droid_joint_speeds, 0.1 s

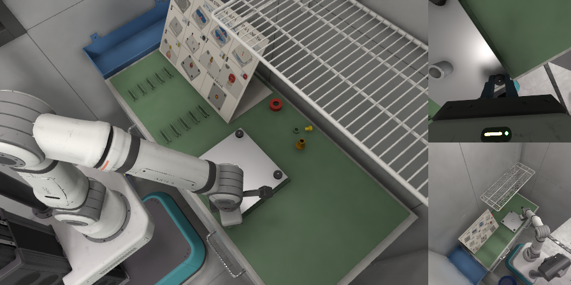R joints 40 8 124 0 48 168, 362 -256 58, 0 0 -100, -47 -88 0, 22. Torso joints 358. Base. Camera 262 -434 868, 21 41 -89, 80 -60 -9

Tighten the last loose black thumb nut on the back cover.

[0.00, 0.00, 0.00, 0.00, 0.00, 0.00, 0.71, 0.000, 0.000, 0.000, 0.00]
